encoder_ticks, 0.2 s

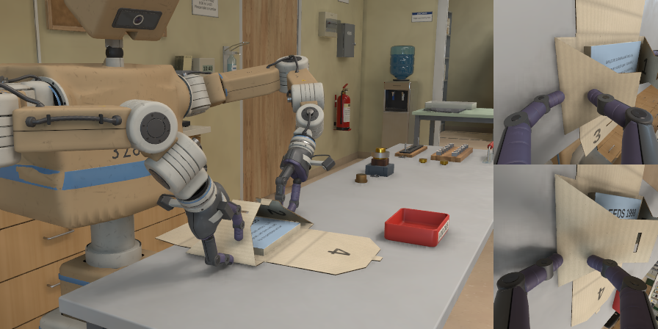R joints 96 50 -93 110 -49 20 68, 391 -127 29, 0 68 -73, 0 73 68, 30, tips 0 -24 146, 0 22 147. L joints 112 50 -116 117 -34 19 -105, 370 131 27, 1 -66 -75, 0 -75 66, 28, tips 0 23 146, 0 -22 146. Torso joints 385. Base. Camera 826 -891 338, -46 87 -19, 88 47 0
3135,2612,993,3303,1488,2273,2823,30,0,-24,146,0,22,147,3320,2613,726,3383,1660,2267,851,28,0,23,146,0,-22,146,385,0,0,2048

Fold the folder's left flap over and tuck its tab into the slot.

3141,2608,1000,3305,1485,2277,2833,29,0,-22,146,0,24,147,3314,2611,726,3383,1668,2264,849,31,0,23,146,0,-24,147,385,0,0,2048
